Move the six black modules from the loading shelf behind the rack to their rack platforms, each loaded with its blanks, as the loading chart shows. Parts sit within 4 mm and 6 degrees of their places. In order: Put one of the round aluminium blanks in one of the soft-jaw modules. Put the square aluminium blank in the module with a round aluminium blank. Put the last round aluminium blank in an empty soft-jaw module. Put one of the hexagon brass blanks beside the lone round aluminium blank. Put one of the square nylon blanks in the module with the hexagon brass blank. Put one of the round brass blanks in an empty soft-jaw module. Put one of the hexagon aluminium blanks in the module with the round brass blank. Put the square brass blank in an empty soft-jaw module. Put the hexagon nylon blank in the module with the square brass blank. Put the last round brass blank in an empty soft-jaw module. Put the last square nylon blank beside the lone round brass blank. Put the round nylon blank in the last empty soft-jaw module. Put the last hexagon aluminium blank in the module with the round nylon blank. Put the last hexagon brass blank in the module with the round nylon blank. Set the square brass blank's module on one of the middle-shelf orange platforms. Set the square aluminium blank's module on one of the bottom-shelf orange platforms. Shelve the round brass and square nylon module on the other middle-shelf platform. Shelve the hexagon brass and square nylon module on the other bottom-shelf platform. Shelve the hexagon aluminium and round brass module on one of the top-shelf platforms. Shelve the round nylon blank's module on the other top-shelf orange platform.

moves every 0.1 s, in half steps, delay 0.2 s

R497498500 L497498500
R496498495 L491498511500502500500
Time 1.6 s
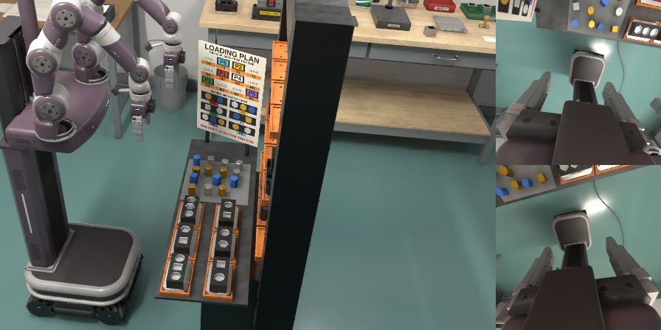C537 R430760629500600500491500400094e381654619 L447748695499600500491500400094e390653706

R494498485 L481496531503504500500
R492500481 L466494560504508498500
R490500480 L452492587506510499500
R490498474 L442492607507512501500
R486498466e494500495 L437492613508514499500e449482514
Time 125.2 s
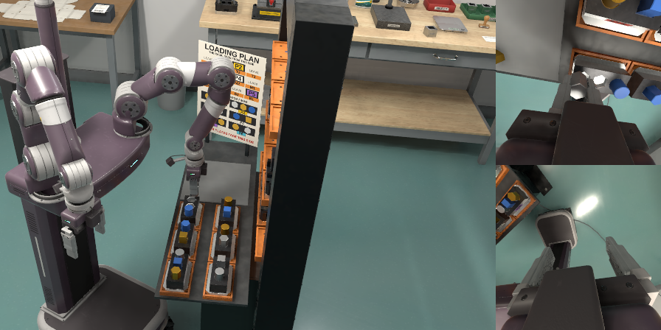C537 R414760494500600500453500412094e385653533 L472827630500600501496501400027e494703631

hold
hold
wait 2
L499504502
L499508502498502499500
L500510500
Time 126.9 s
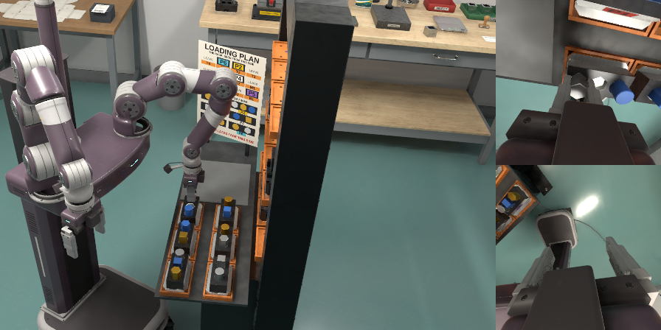C537 R414760494500600500453500412094e385653533 L471833629500600500495500400027e496710631

L500500500500500500508
L497500500
hold
hold
L500484500
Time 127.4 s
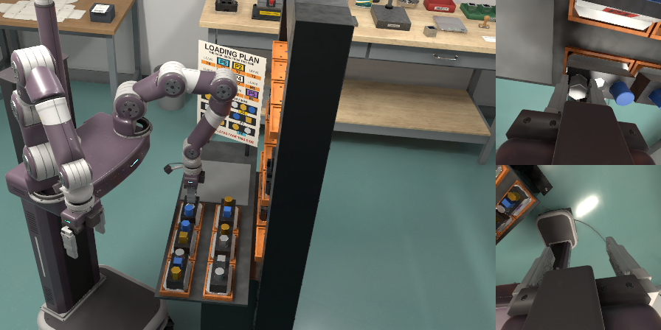C537 R414760494500600500453500412094e385653533 L471833629500600500495500400035e496711631

L500464500
L499444502
L498434506500500500503
L498448529
L499474557
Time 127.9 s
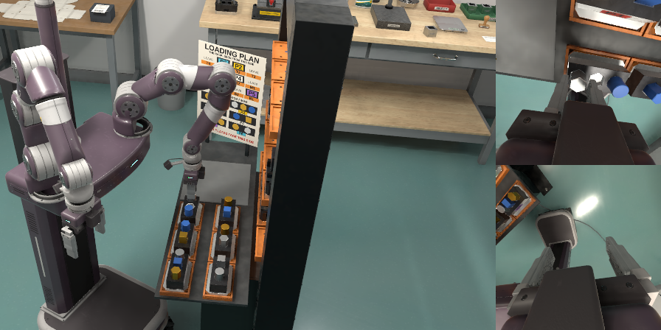C537 R414760494500600500453500412094e385653533 L471825629500600500495500400036e493699631

L500496588500498500500
L500506611
L500510624502498501500
L497510627
L499510626503498500500
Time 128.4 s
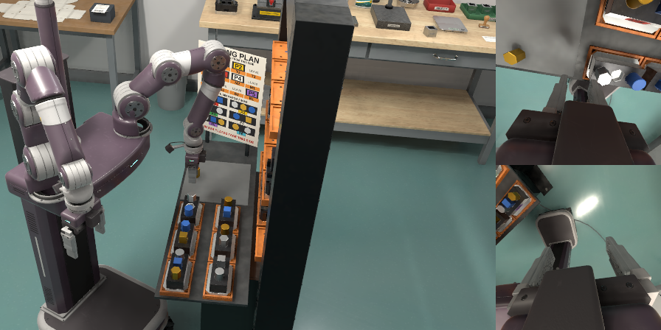C537 R414760494500600500453501412094e385653533 L471821649500600499496499400038e483695660

L500510624503496500500
L499526603
L499546573
L502554540
L501548516
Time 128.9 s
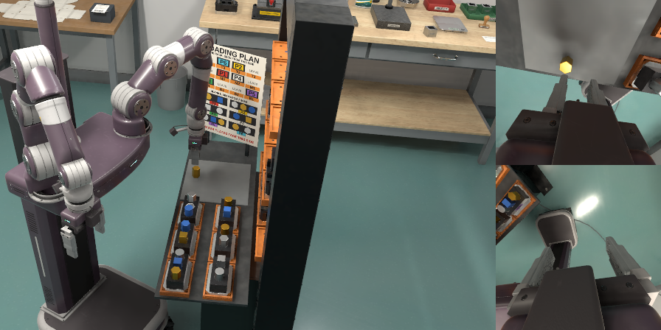C537 R414760494500600500453501412094e385653533 L471827679500600498498498400038e471701680

L500530503
L500512500
hold
hold
L500516497
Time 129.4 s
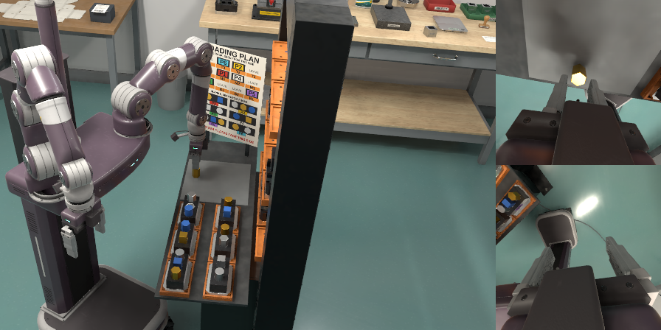C537 R414760494500600500453500412094e385653533 L472835682500600499498499400038e471708682

L500536497
L500544500
L500538500
L498522499
L498504499503500500462
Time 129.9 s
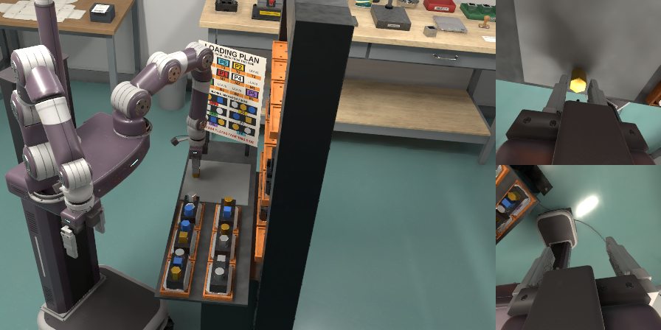C537 R414760494500600500453500412094e385653533 L472843682500600499498499400038e472716684

L498496499
hold
hold
L498492499
L500474497
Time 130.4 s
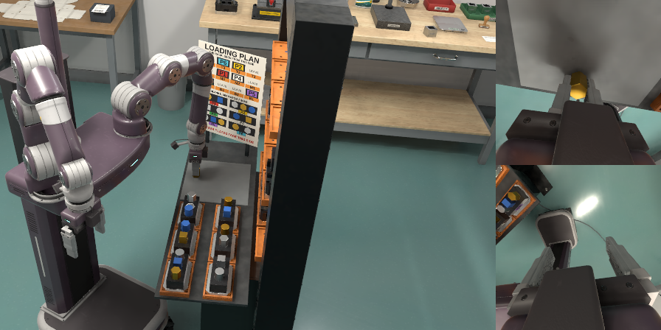C537 R414760494500600500453500412094e385653533 L471845682500600500498500400027e473717683

L500450497
L498426499
L498410496499498502500
L499406484499494502500
L500416467500486500500
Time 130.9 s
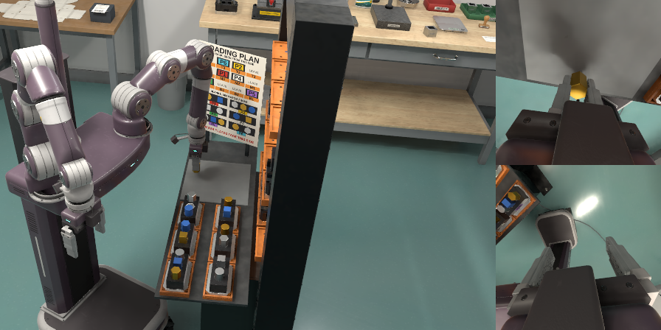C537 R414760494500600500453500412094e385653533 L472833682500600501498501400027e471703681

Re500502500 L500444429498468499500e518446454
L501468392497450500500
L502484370498442499500
L501488362498438499500
L501488359497436498500
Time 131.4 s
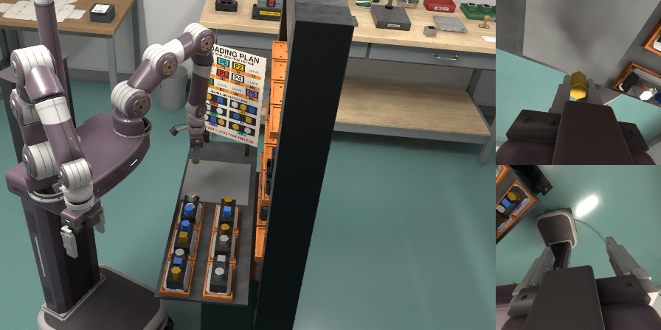C537 R414760494500600500453500412094e385653533 L472818665499600501526501403027e478690665

L497488361496438499500
L493488363496440499500
L490496376496444499500
L491522407496458499500
L494548442496472499500
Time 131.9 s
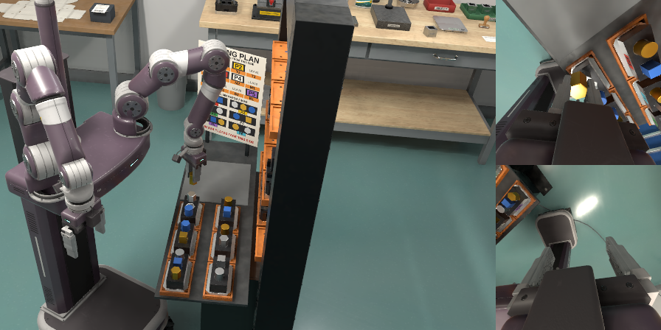C537 R414760494500600500453500412094e385653533 L471815630499600502573502432027e489690626

L498554473
L498548493
L497526500
L497506500
L498498499
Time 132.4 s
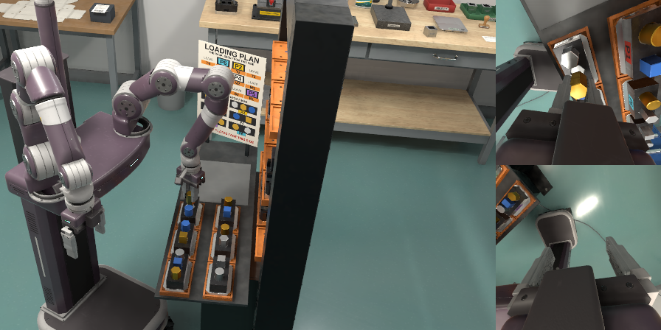C537 R415760494500600500453500412094e385653533 L471827619499600500584500445027e493703616

hold
hold
L499502502
L498506503500498500500
L498508503
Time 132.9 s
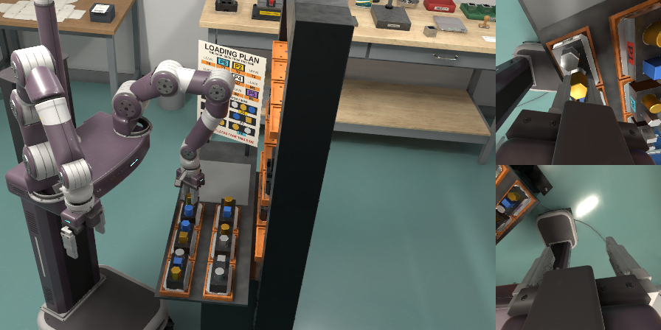C537 R414760494500600500453500412094e385653533 L471827619500600500584500445027e493704616

L499508502
L500508500
L500508500
L499510502
L499510502
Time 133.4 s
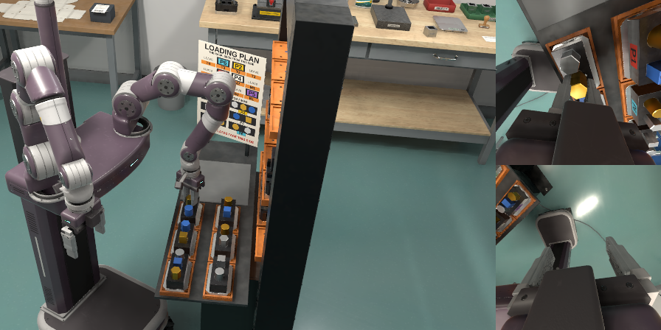C537 R414760494500600500453500412094e385653533 L471830619499600500584500446027e494707617

L498508499
L498508499
L497506500
L499502502
hold
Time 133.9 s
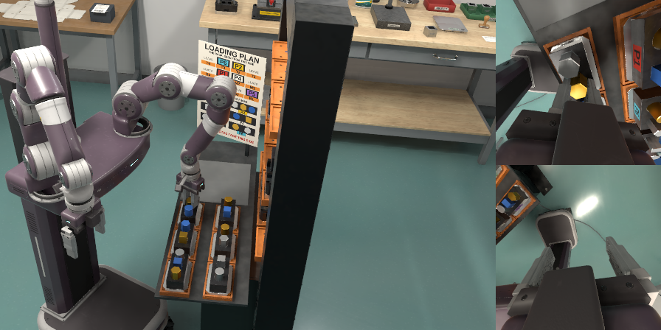C537 R414760494500600500453500412094e385653533 L470833619500600500584500446027e495710616

hold
L499502502500500500514
L499502502500500500507
hold
L498498499
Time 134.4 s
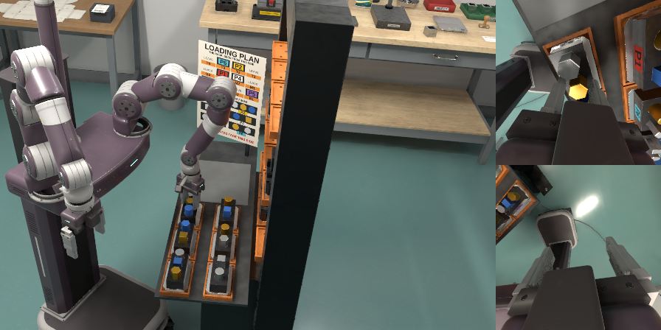C537 R414760494500600500453500412094e385653533 L471834620499600500584501446037e495711617

L498490499
L497472500
L498456496
L498444486501494498500
L497448465500486500500
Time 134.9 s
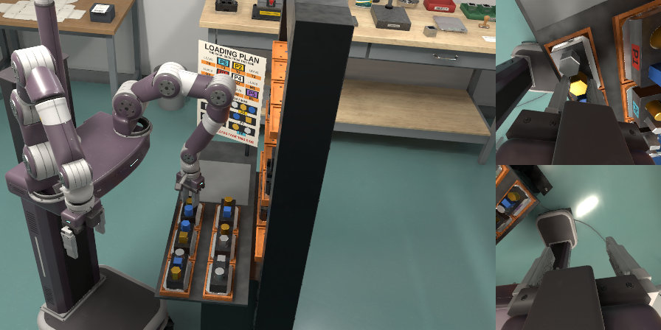C537 R414760494500600500453500412094e385653533 L470829619500600500584500446034e494705616

L496470434500474500500
L494492404500464500539
L493504385499458502500
L494508381499456502500
L493512388497458500500
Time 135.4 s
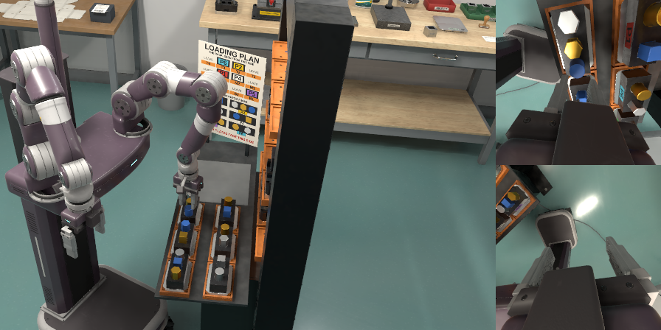C537 R414760494500600500453500412094e385653533 L470822600500600501595500469067e483697592

L493520408497464500500
L496528444497478500500
L498528476497490500500
L501516493
hold
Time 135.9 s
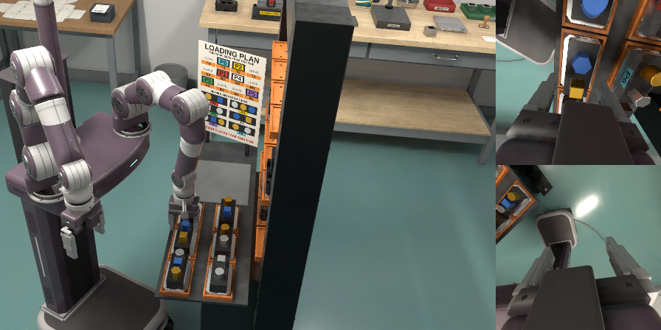C537 R414760494500600500453500412094e385653533 L469828581500600501600500495073e474701575

hold
hold
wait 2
L498500503
hold
hold
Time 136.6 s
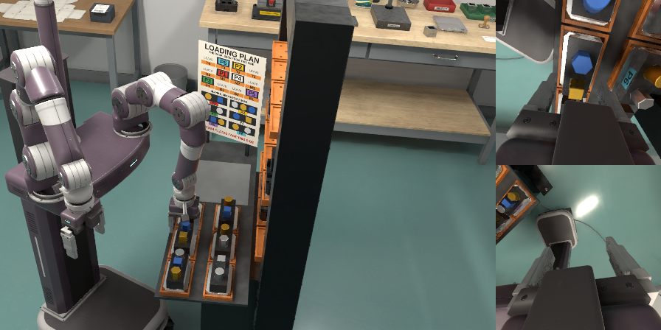C537 R414760494500600500453500412094e385653533 L469829581500600501600500495073e474702575

hold
L500518503
L500536503
L499544502
L499538502
